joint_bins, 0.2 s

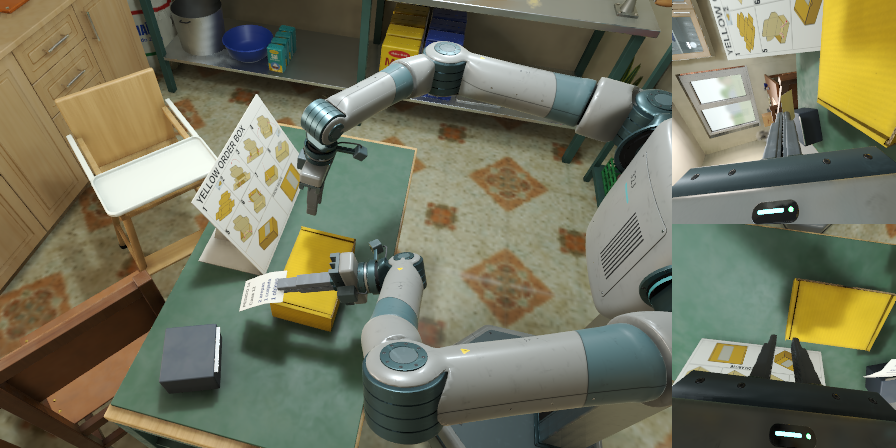R joints 88 17 -87 74 83 -90 59, 728 -70 174, 9 -1 -100, 3 100 0, 28. L joints 93 26 -125 117 8 -93 -147, 728 164 175, 94 17 -30, -30 -5 -95, 0. Torso joints 737. Base. Camera 524 606 1004, 13 -60 -79, -97 -24 2

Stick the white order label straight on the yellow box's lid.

128 128 128 128 128 128 128 55 128 117 133 136 136 125 125 0 128 128 128 128
